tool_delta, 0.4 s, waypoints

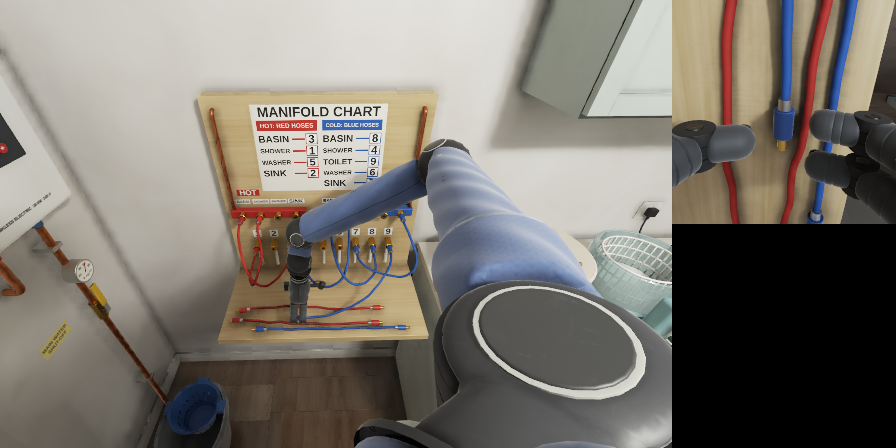R -131 913 696, -7 100 6, 2 6 -100, 34, tips 0 -31 160, 15 25 160, -15 25 160. Base. Head -48 37. Camera 968, 0 60 80, 100 0 0

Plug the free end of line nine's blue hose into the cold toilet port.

R503500500502500500496t500504499i500500500m500500500 B500500500
